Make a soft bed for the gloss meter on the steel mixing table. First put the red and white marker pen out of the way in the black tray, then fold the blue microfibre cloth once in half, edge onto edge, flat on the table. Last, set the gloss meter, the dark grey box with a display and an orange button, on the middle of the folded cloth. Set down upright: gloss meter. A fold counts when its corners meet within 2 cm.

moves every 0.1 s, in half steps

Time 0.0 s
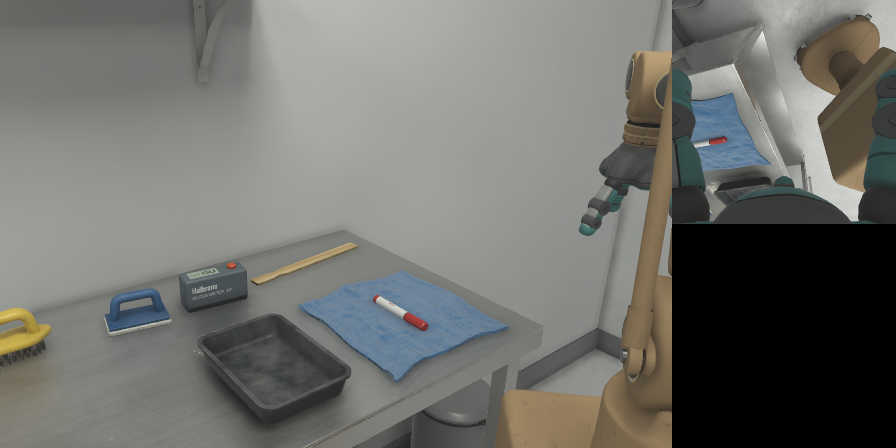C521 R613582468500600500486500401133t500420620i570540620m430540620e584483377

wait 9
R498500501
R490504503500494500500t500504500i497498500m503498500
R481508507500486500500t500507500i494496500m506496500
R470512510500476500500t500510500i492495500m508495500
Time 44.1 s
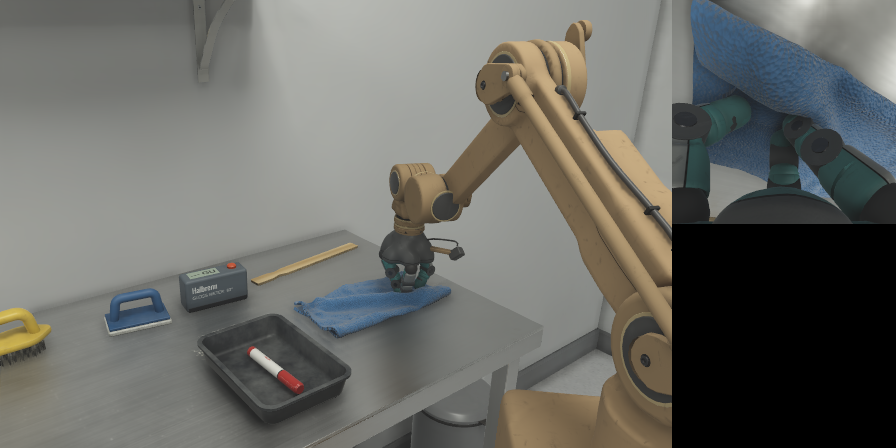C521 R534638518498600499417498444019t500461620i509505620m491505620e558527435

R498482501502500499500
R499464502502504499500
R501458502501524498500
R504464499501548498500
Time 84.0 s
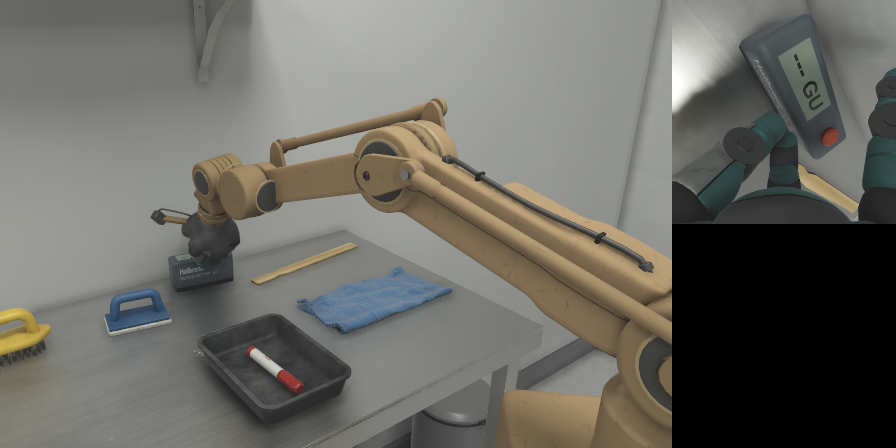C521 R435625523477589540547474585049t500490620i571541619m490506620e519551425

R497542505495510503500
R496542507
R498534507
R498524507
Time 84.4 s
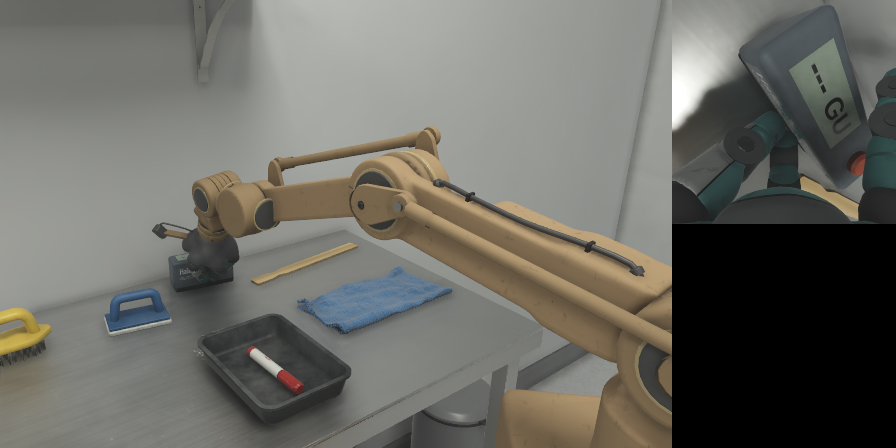C521 R435635524478589539552478582049t500490620i571541619m490506620e518560426

R499512502
R500504500i501500499
Ri504502497m503498498
Ri506503495m502499499
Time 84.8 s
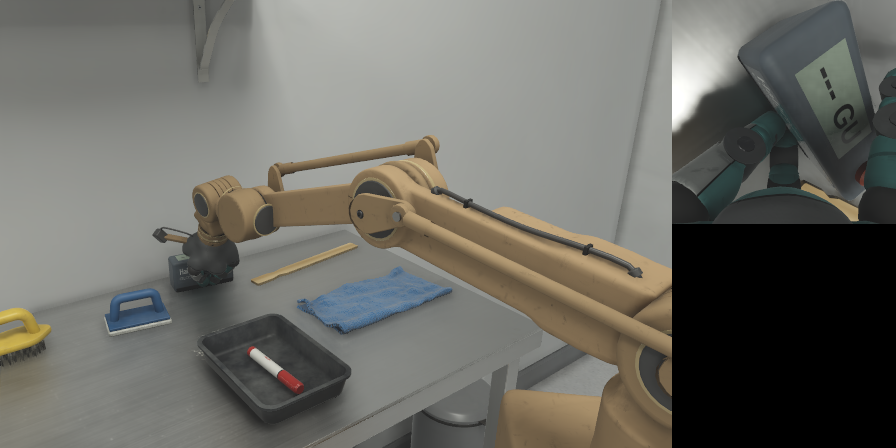C521 R434637525478589539552477582049t500490620i572542618m490506620e518562426

Ri503502497
Ri494497503m501500500
Ri486492507
Ri486492507
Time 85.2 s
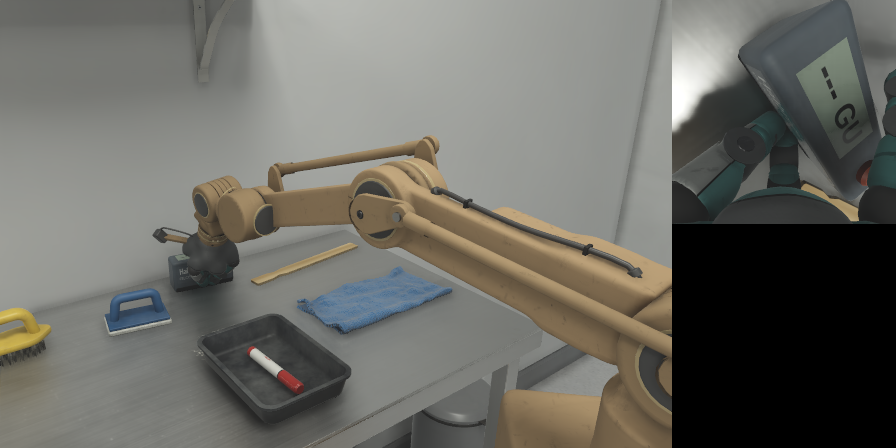C521 R434637525478589539552477582048t500489620i570541618m490506620e518562426

Ri488493505
Ri486492504
Ri485491504m502499499
Ri485491504m503498498
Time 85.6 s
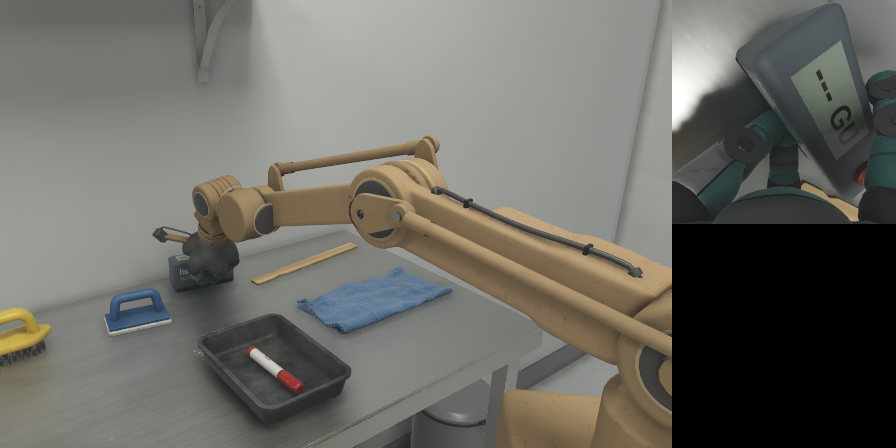C521 R434636525477589539552477582042t500489620i563536621m490506620e518562426

Rt500503499i485491503m505497497
Rt500504498i485491503m507496495
Rt500506497m508495495
hold
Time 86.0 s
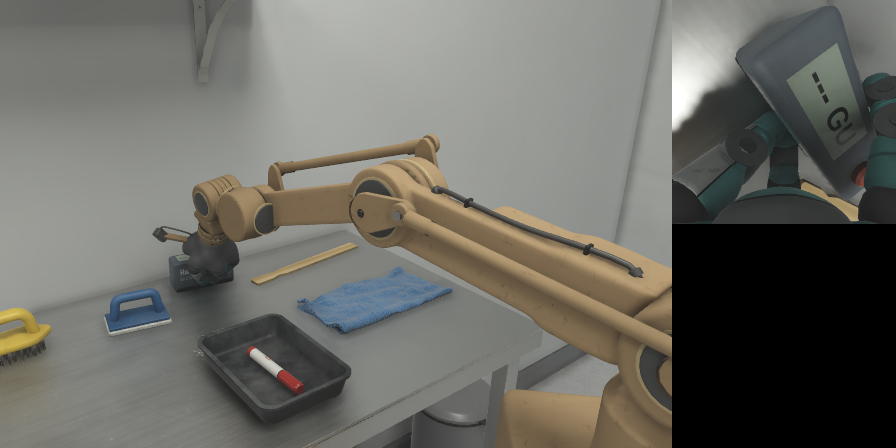C521 R435636525477589539552477582040t500490619i560535622m490506620e518562426

hold
Rt500499501m501500500
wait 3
Rm502499499
Rt500501500m503498498
Rt500502499m504498497
Rt500503498m506497496
hold
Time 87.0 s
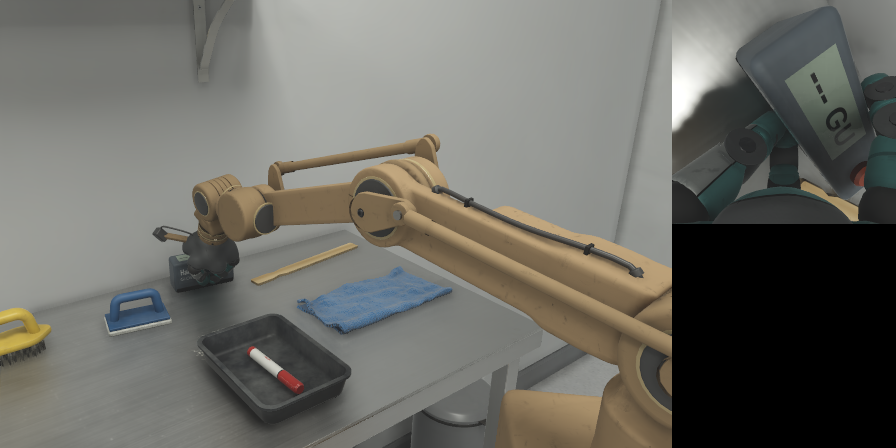C521 R435636525478589539552477582040t500490619i560535622m490506620e518562426

hold
R500498500
R500492500
R503484497
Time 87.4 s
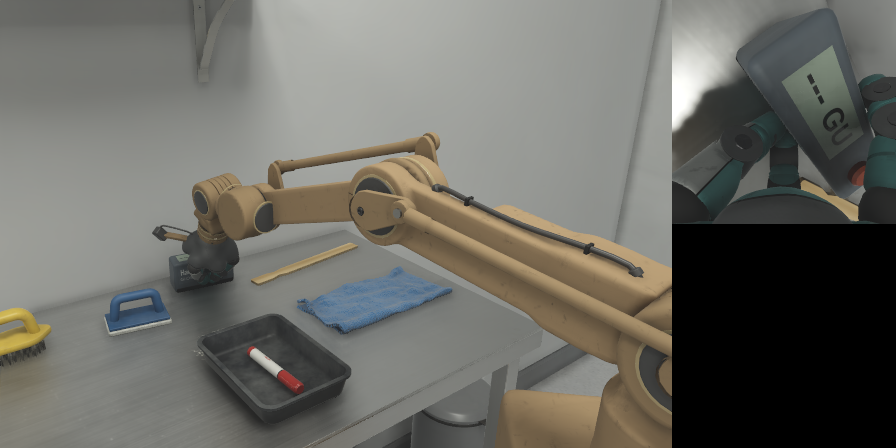C521 R435635525478589539552477582039t500490619i559534622m490506620e518561426

R506476492
R508472485t500501499i491495501m501499499
R511470480t500501500i492495501m502499499
R511470478t500500501i492495500m501500499
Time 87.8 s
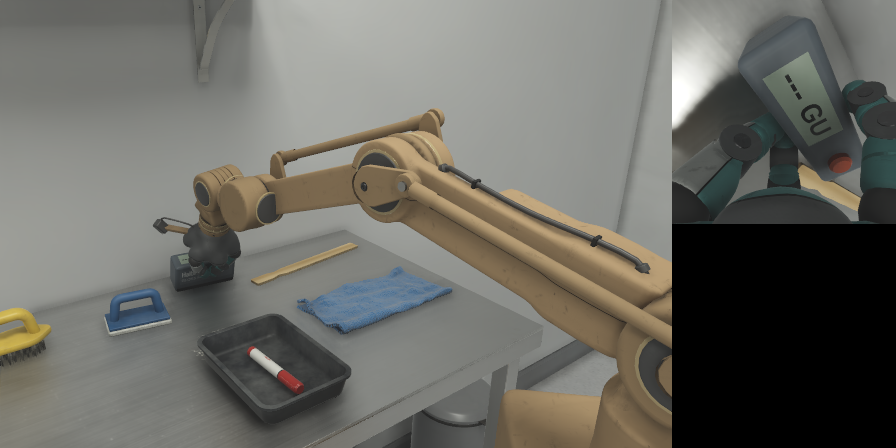C521 R436631523478589539552477582031t500490619i550529624m491505620e519552425

R510474483i491495500m501500500
R508484490t500503498i490494499m504497497
Rt500505497i489494499m505497496
Rt500506497i488493500m506496496
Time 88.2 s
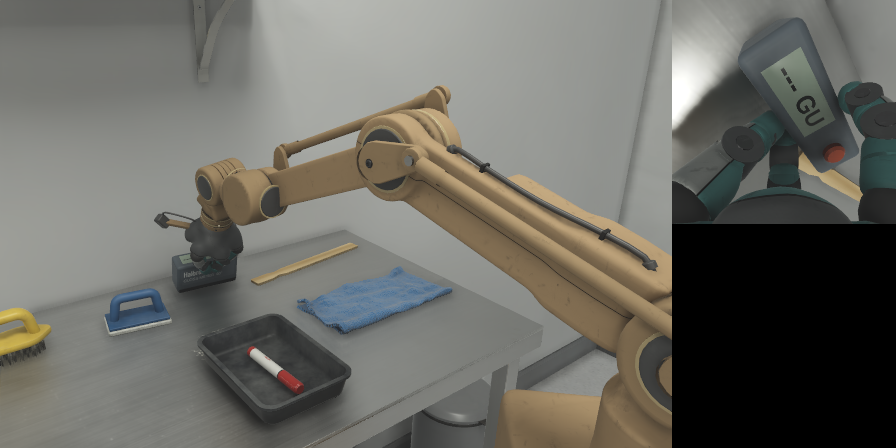C521 R438627520478589539552478582030t500489620i548528624m491505619e520546423

Rt500509495i487493499m506496496
Rt500511493
R501498498t500511493i486492499
Rt500501499m499500500
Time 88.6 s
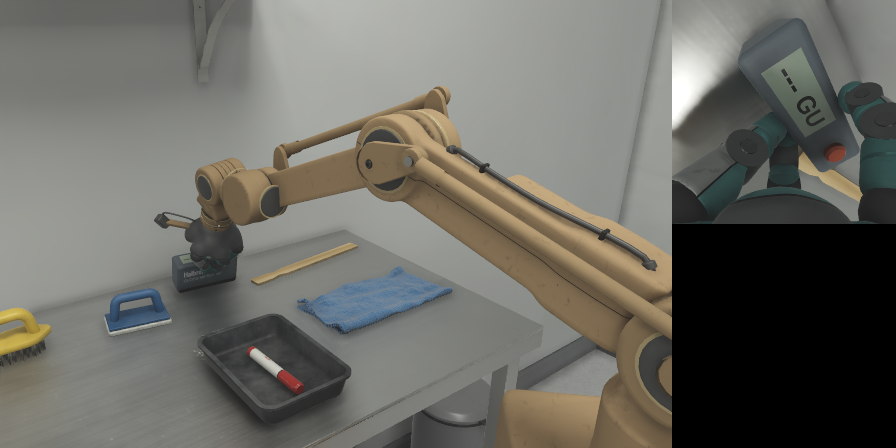C521 R438627520478590539552478582029t500491619i548528624m491505619e520546423

Rt500497502
Rt500496502
R504496493498500499500t500498501m501499499
R510496485495500497500t500501500i486492499m502499499
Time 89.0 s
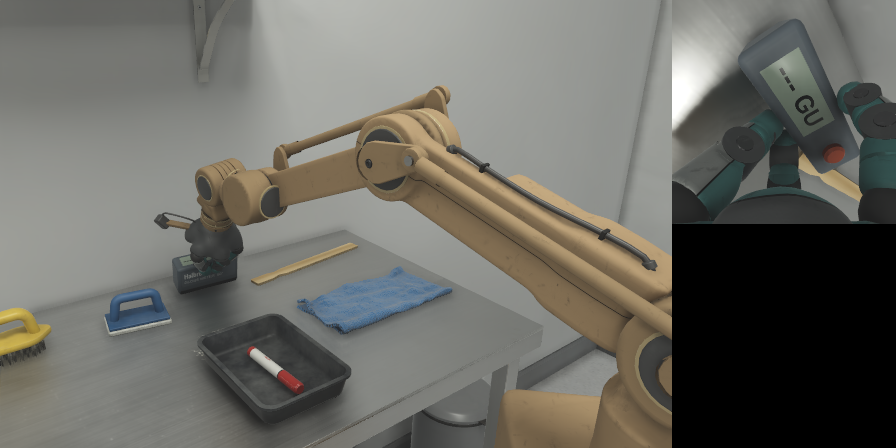C521 R438627519478590538552478582031t500488621i547527625m491505620e520546423

R514494476493500498500t500504498
R516494473493500498500t500507496i485492498m503498498
R517492471493500496500
R517492471491500496500t500501500m502499499
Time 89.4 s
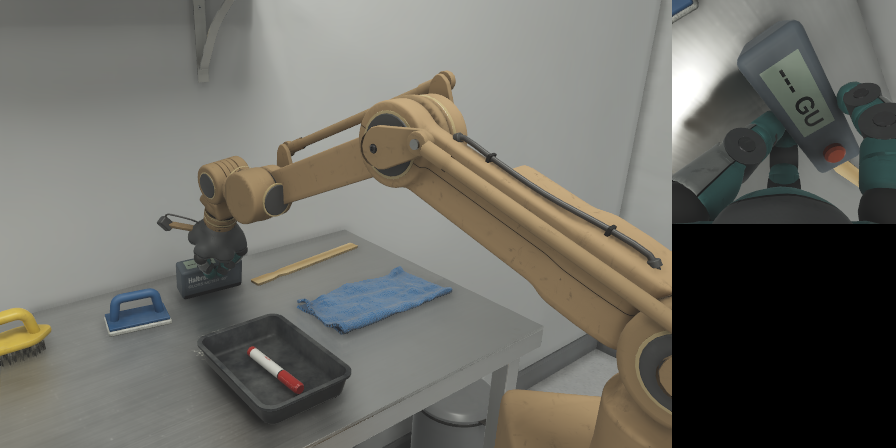C521 R441627514480592533552481584030t500489620i547527625m490506620e521541422

R517494471491500496500t500501499m505497497
R517494473493500496500t500503499m508496495
R515494471493500496500t500505497m508495494
R515494471491500496500t500508496m508495494
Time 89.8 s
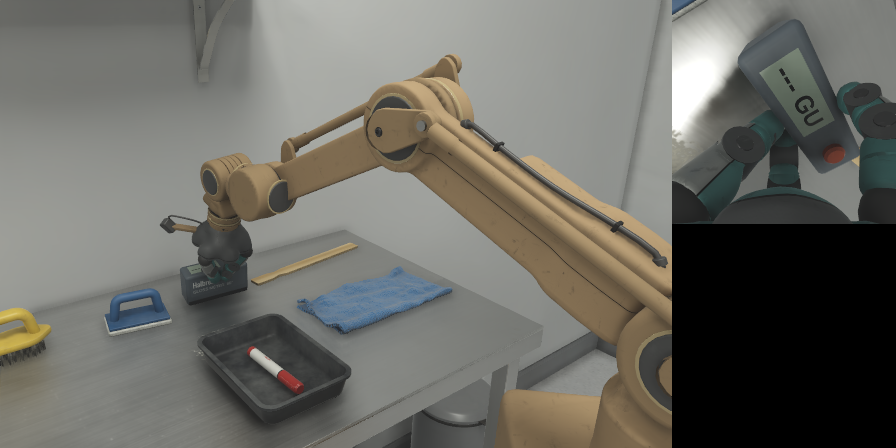C521 R444626508483595527551485585030t500489620i547527624m491505620e522536420

R514498476493500496500t500510494
R510504483495500497500
R506508490
R503508495t500499501m502499499
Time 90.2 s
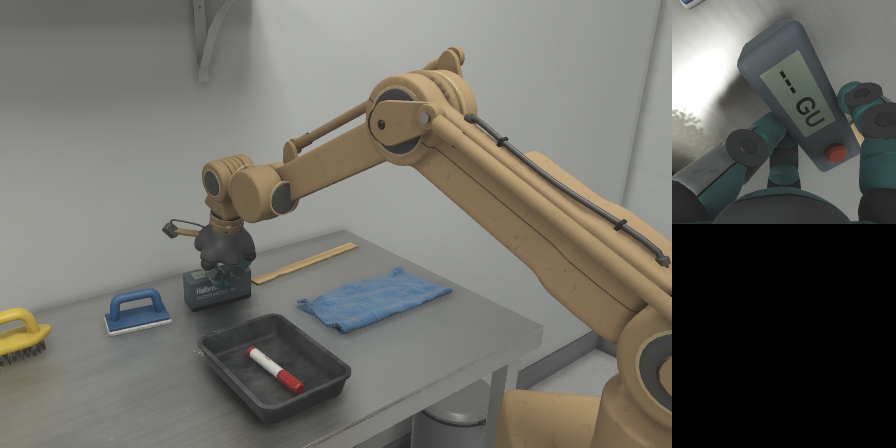C521 R446627504485596523551487585029t500491619i548528624m491505619e522534420

R502504499500500500500t500498501m503498498
R500502500t500497501m502499498
Rm505497496
Rt500499500m506496495
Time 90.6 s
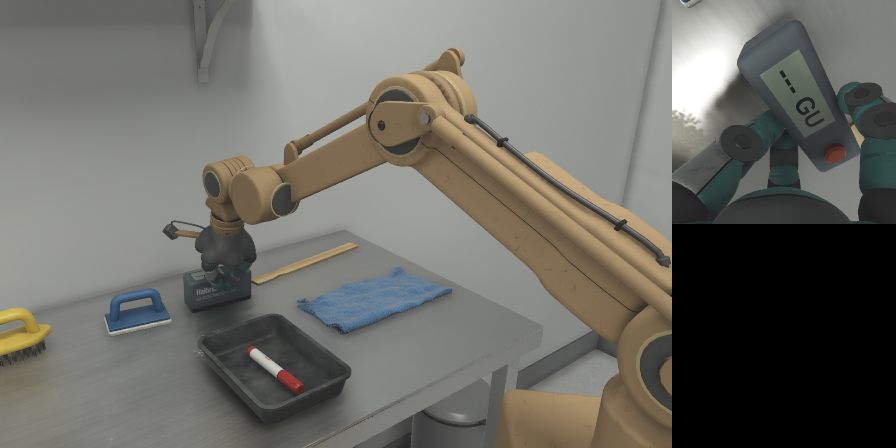C521 R446628504485596523551487585030t500488620i547527624m491505619e522534420

Rt500504498i493496500m506496496
Rt500511494i515508497
Rt500513492i515509497
R500502500t500509494i515509496m505497497
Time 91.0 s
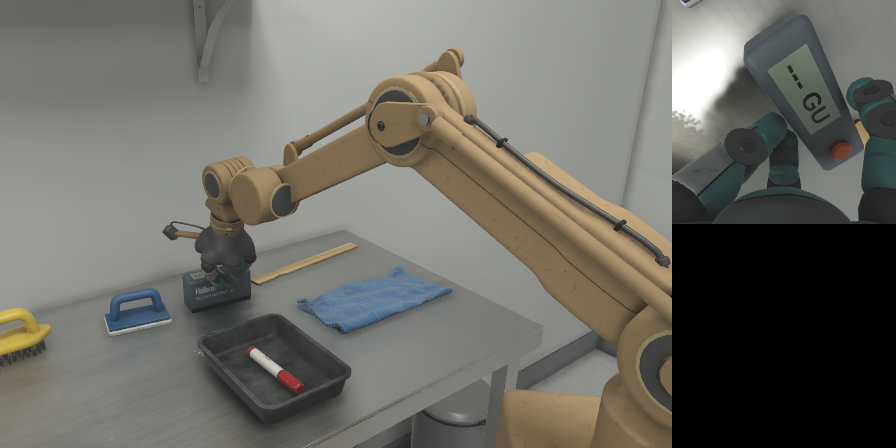C521 R446628504485596523551487585035t500491619i556533623m492505619e522535420

Rt500502499i513508495m501499499
Rt500499501i504502498m500500499
Ri499499499m499500500
Rt500501500
Rt500501500
Ri499499500
hold
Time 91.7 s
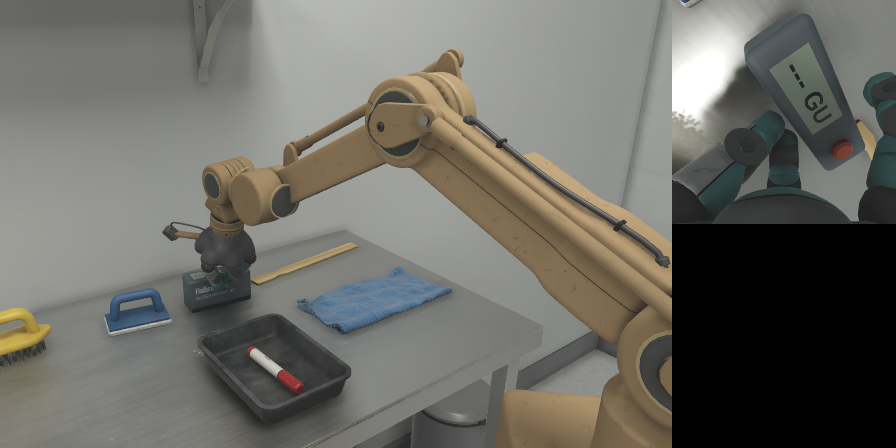C521 R446628504485596523551487585041t500489620i562536620m492505619e522535420

hold
R502502499495500497500
R502504499492498494500
R502508501487498491500
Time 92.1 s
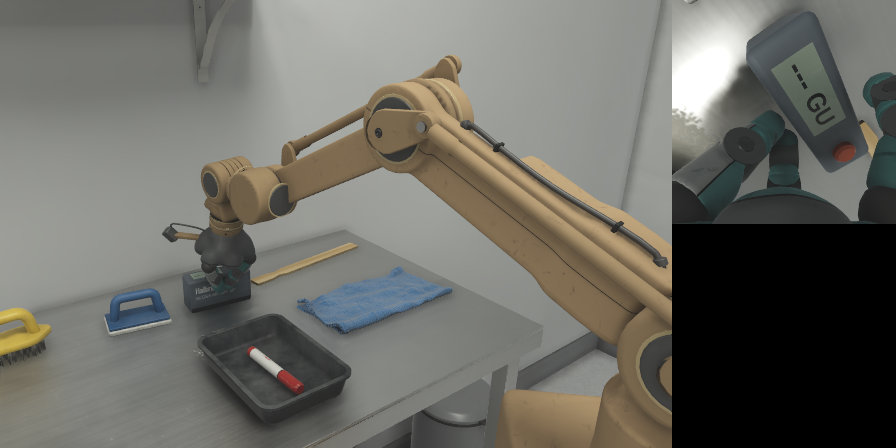C521 R447629504488597519550489586041t500489620i562536620m492505619e522537421

R501508502485498490500
R501512504483498490500
R499512504485498490500
R499512504487498491500
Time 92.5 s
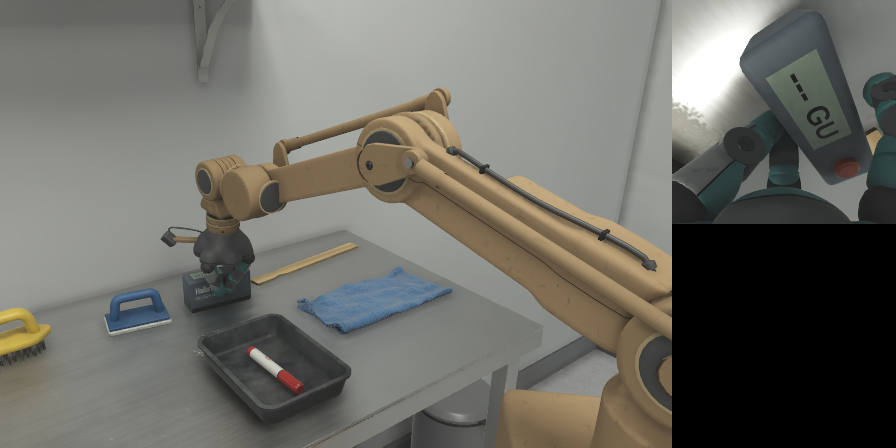C521 R447631505496600507548495588041t500489620i562536620m492505619e520547424

R499508502490498494500
R501504502
hold
hold
hold
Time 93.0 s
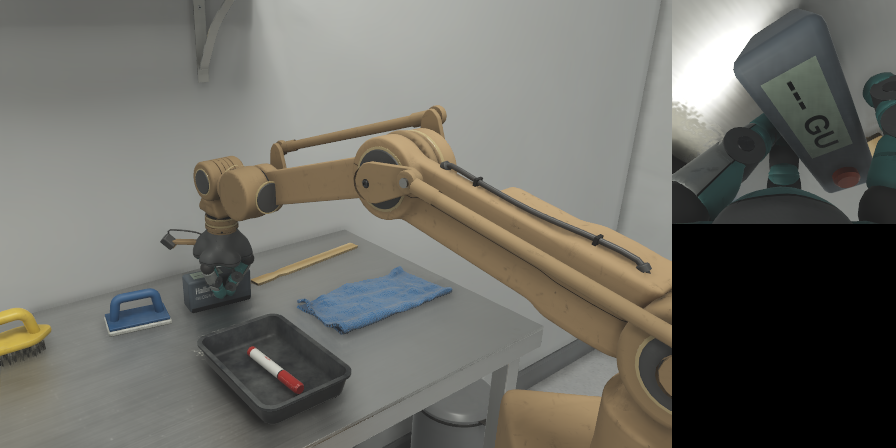C521 R447632505497600504547498588041t500489620i562536620m492505619e519552425

Ri489494502
Ri485491503
Ri485491502
Ri485491501
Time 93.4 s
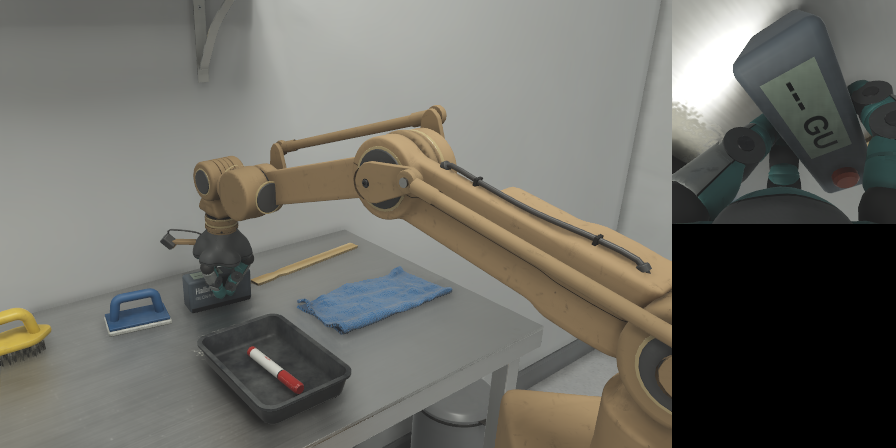C521 R446632505497600504547498588031t500489620i550529622m492505619e519552425

Ri485492499
Ri485492499
Ri485492498
Rt500502499
Rt500504498
Rt500506497
hold
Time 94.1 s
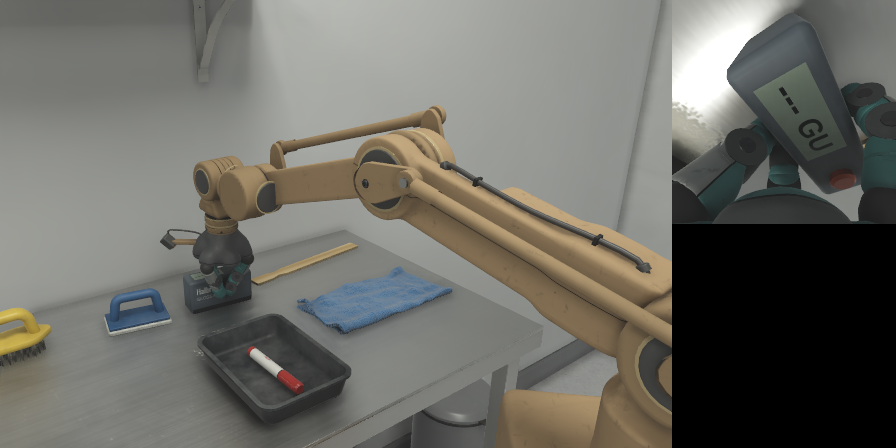C521 R446632505497600504547498588030t500489620i547527623m491505619e519552425

Rt500506497
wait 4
R502498499
hold
hold
R501488498
R503476495
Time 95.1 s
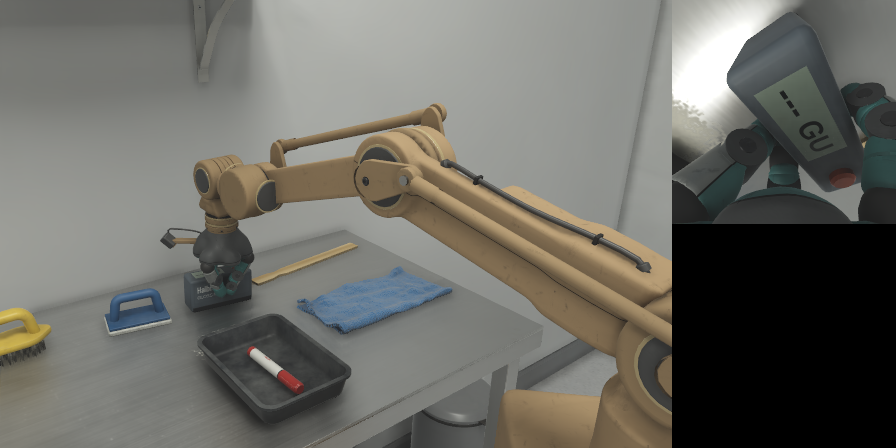C521 R447631505497600504547498588029t500490619i547527623m491505620e519552425

R505466497
R508458498
R511452501
R515450502
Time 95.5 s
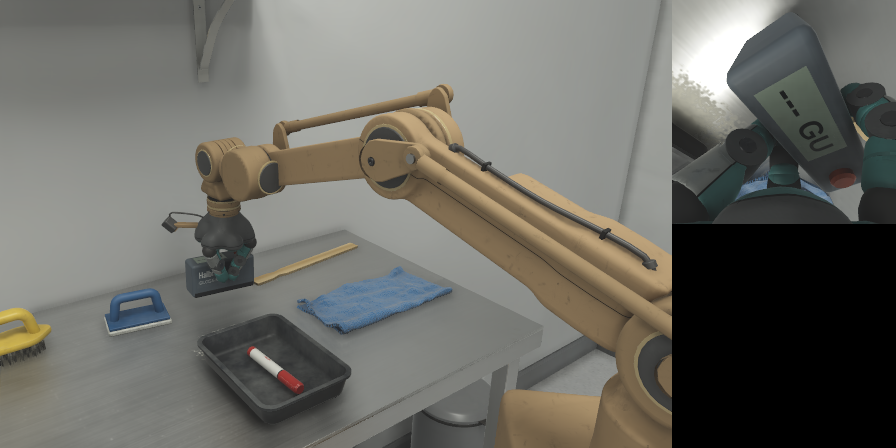C521 R448623505497600504547498588029t500490619i547527623m491505620e521546424

R515456502
R511466501
R506480500
hold
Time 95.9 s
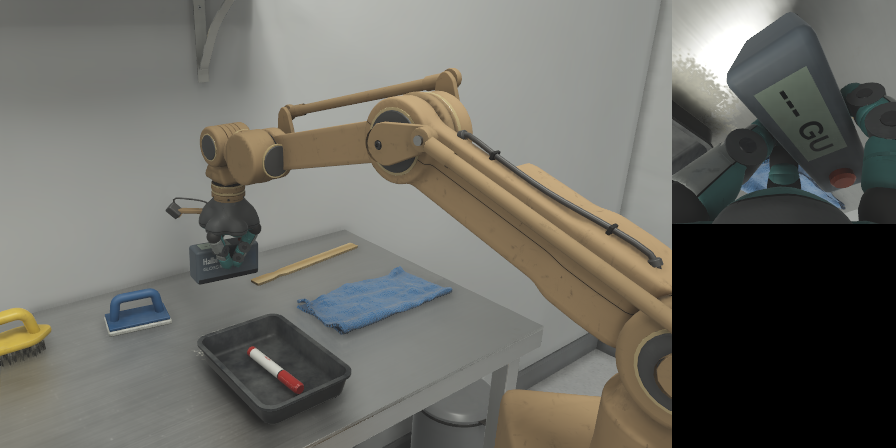C521 R450617505497600504547498588029t500490619i547527623m491505620e522541423

hold
hold
R518496499
R542496501500498500500
R569494502
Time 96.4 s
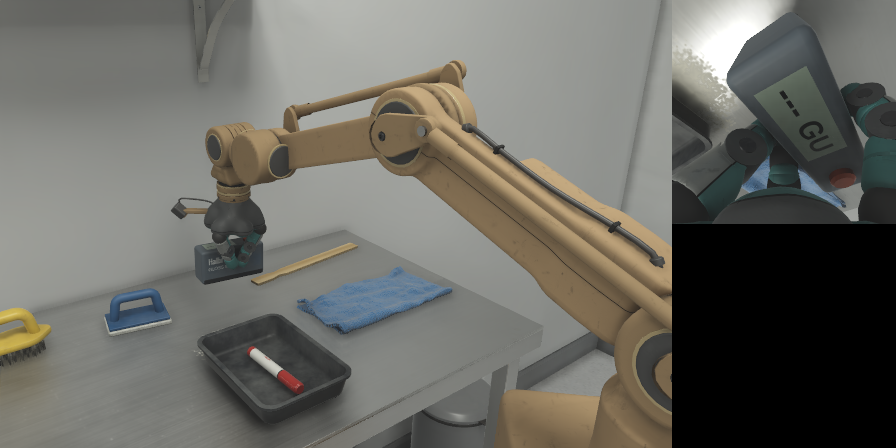C521 R454617505497600504547498588030t500490619i547527623m491505620e524537423

R585494502502498499500
R596496501502496499500
R600496502502496499500
R602494504502496499500
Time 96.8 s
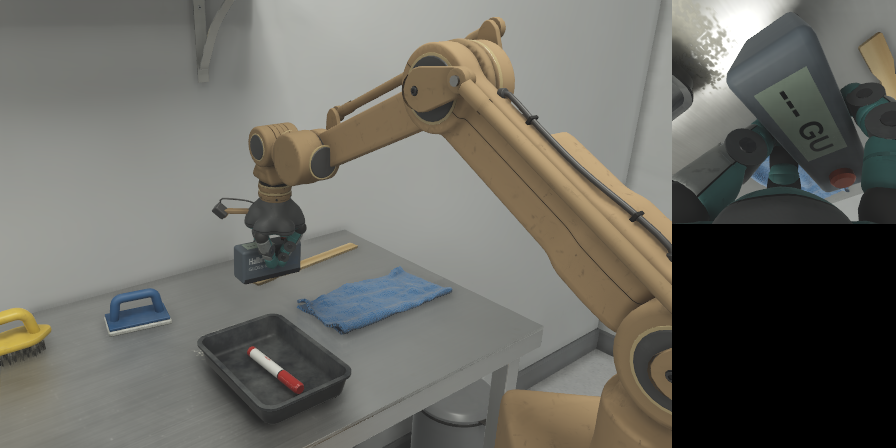C521 R474617506497600505544497589030t500490619i547527623m491505620e534524422

R602494504
R602494504500498500500
R602496504500496500500
R600496502
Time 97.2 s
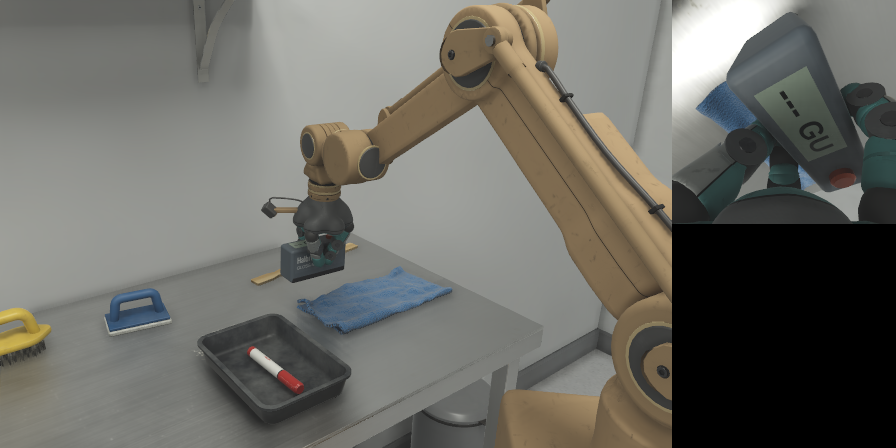C521 R496617507497600506542496591030t500490619i547527623m491505620e544515421

R600496502502496499500
R598500503
R592510502502498499500
R571528504500498500500
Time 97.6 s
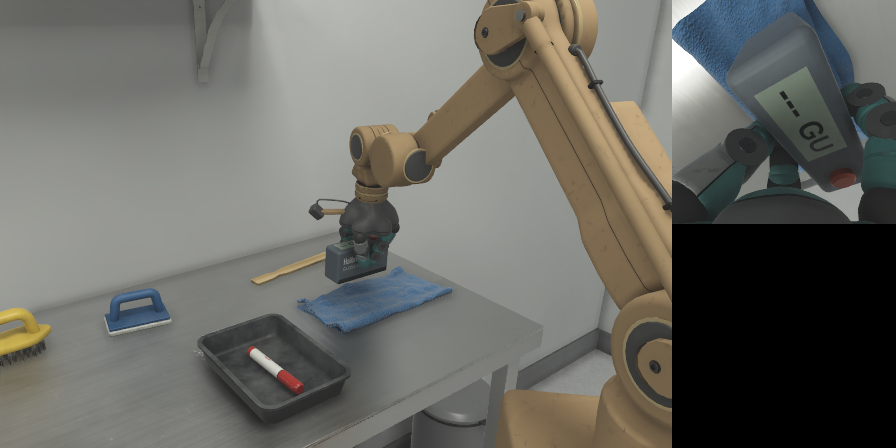C521 R516618508497600507540495591030t500490619i547527623m491505620e553510421

R550542501500498500500
R527546501
R512538499
R502520499
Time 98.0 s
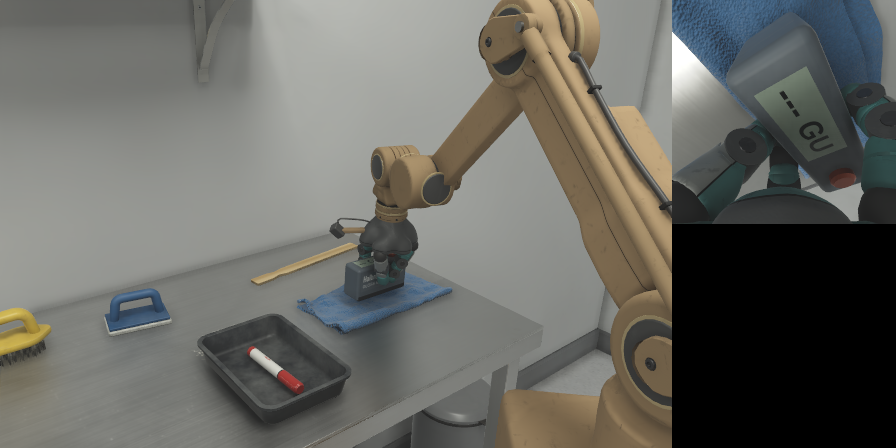C521 R523627508496600506539496592030t500490619i547527623m491505620e555514425

hold
hold
hold
hold
R499498498
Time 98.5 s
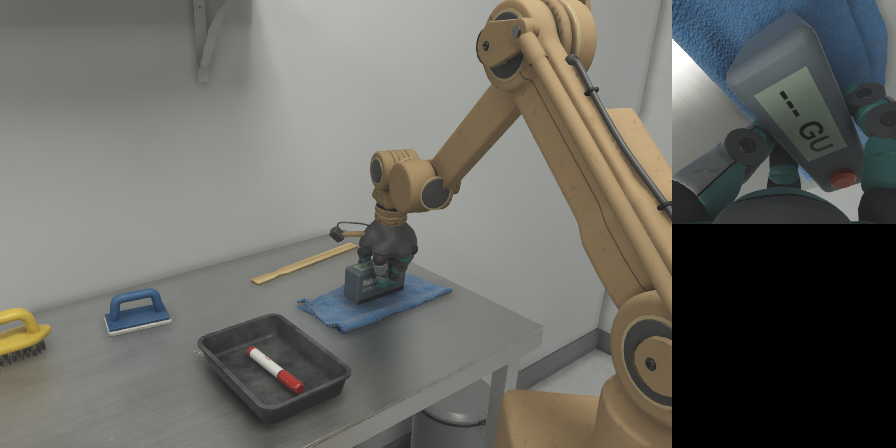C521 R523628508497600506539496592030t500490619i547527623m491505620e555514425

R501502498
R501506498
R502508499
R500510500
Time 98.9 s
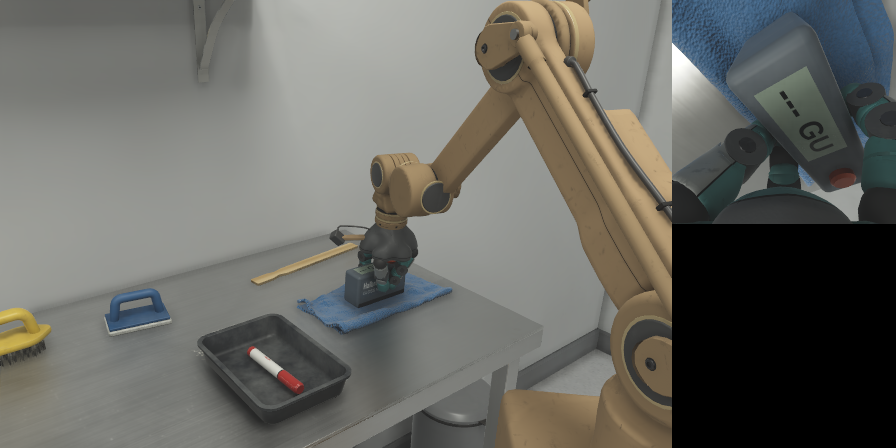C521 R524630508497600506539495592030t500490619i547527623m491505620e554515426

R500508500
R499506498
R499504498
R500502500
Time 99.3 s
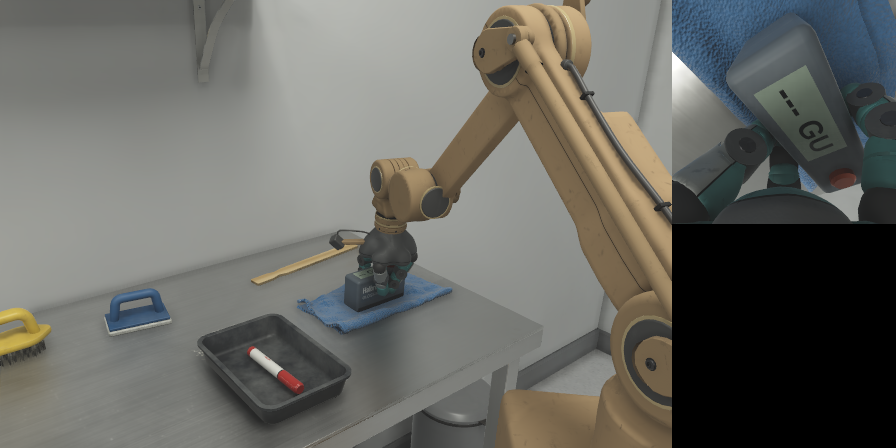C521 R523632508497600506539495592030t500490619i547527623m491505620e554516427

R502500499
hold
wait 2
Rt500491503i508505500m494504503
Rt500490503i500500502
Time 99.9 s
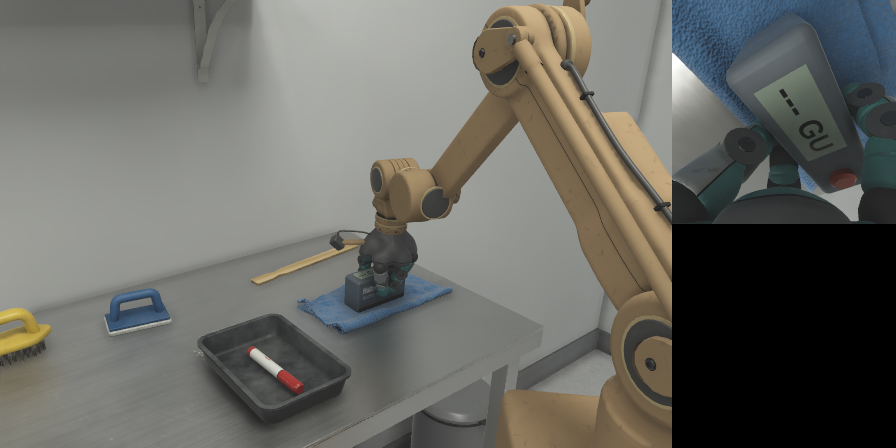C521 R524632508497600506539495592031t500489620i548528623m490505620e554516427

Rt500489503i497498502
R500502500t500475507i499499502m493504503
Rt500471506i503502501
Rt500473503i506503500m493504503
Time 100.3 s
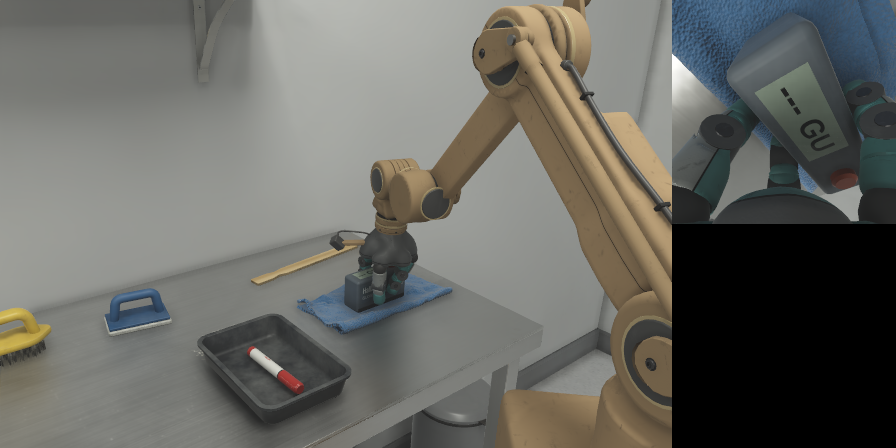C521 R523632508496600507539495592051t500465627i550529625m487507622e554517427

Rt500478500i508504499m493504503
Rt500478497i507504499m493504503
Rt500477495i509505498m493504502
Rt500479494i509505497m493504502
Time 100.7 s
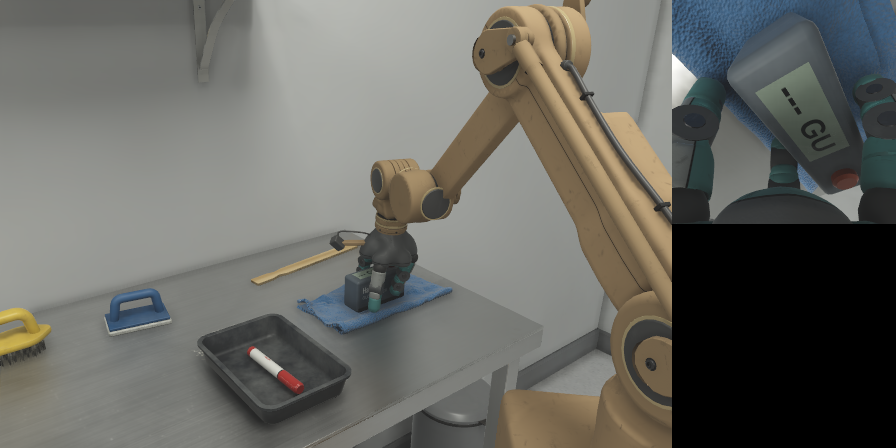C521 R524632508497600507539495592080t500437626i559534624m482511624e554517427

Rt500483494i510506496m493504502
Ri508505496m493504502
R500496500t500499499i499500499m485509503
R500482500t500506499i494497499m468518499
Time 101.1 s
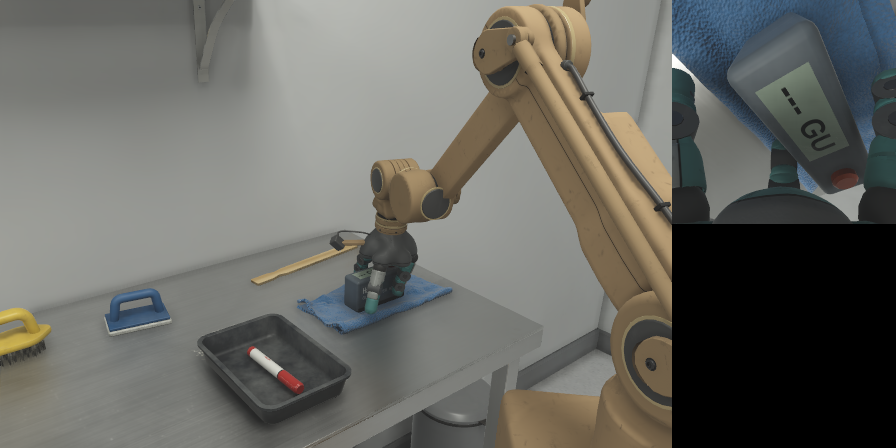C521 R524632508497600507539495592100t500421621i567539621m479512625e554516427

R500468500t500503499i497498499m459524495
R499456498t500499498i503502498m464521492
R499450498t500493499i508504499m473516492
R500438500m484509495
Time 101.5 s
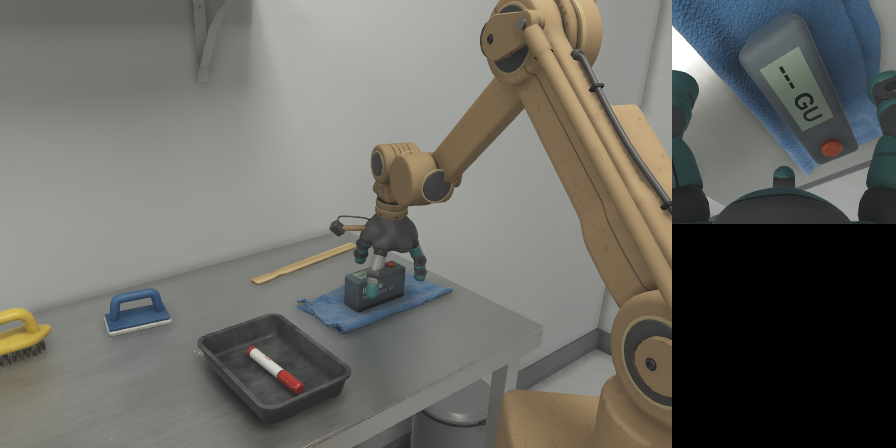C521 R523623508497600506539495592129t500423620i566538620m439535622e555512423

R500430500t500497500
R500422500
R499422498
R499438498
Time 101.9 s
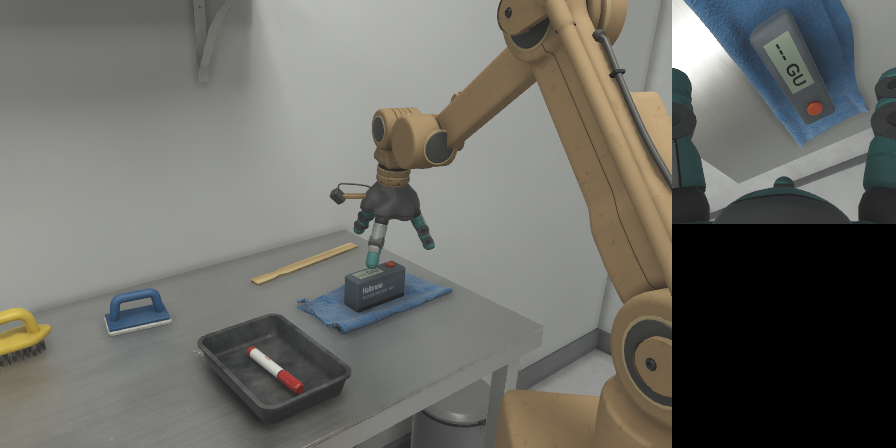C521 R523608508497600506539496592133t500420620i570540620m430540620e558505417

R500458500
R500478500
R500492500
hold
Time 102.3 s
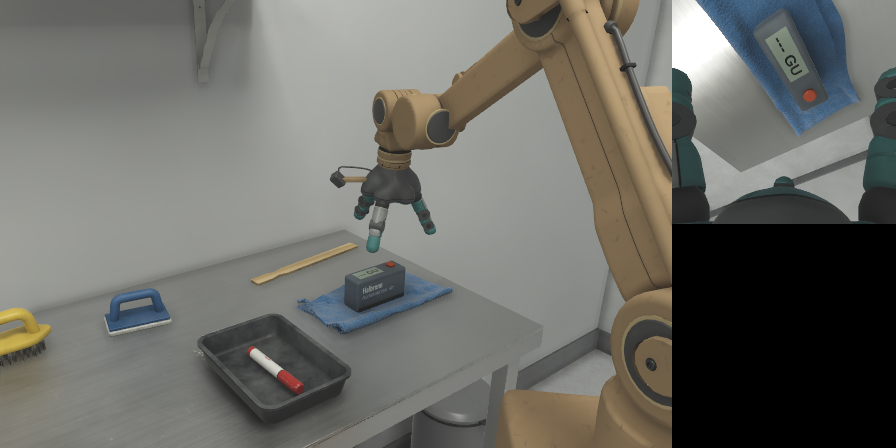C521 R523602508497600506539495592133t500420620i570540620m430540620e559502414

hold
hold
hold
hold
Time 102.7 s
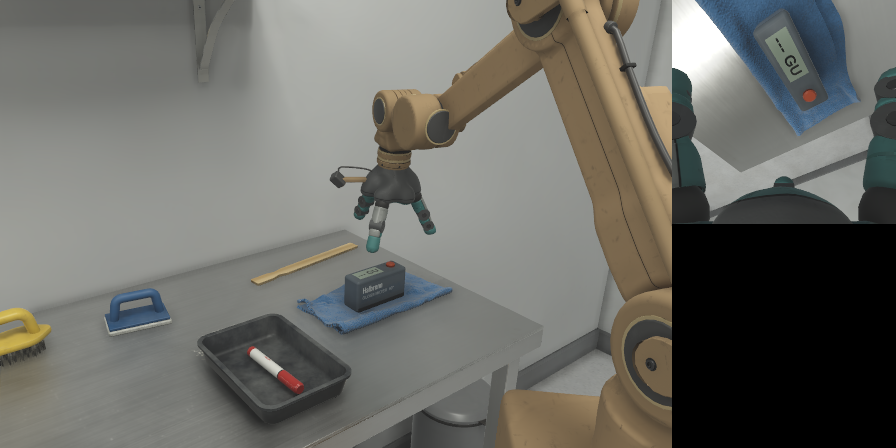C521 R523602508497600507539495592133t500420620i570540620m430540620e559503414

hold
hold
hold
hold
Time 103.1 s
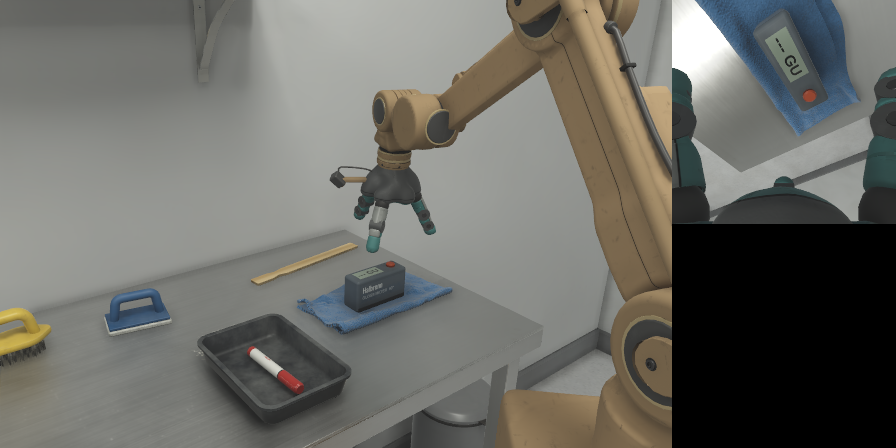C521 R523602508497600507539495592133t500420620i570540620m430540620e559503414

done
